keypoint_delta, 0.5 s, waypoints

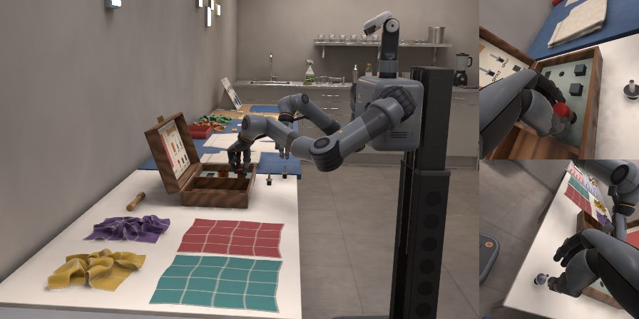R 197 463 2235, -1 100 -1, -26 -1 -97, 30, tips 17 23 123, 26 70 124, 6 70 125, -13 40 66. L 10 492 2067, 1 100 2, 57 0 -82, 24, tips 17 -25 123, 25 -65 125, 6 -65 125, -14 -42 56. Base. Camera 1415, 0 21 98, 100 -1 0

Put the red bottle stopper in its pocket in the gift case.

R500500500501500504499500495t500500500i500500500m500500500r500500500 L499509498488500510514500490t501489497i500506498m500506498r500501501 B500500500
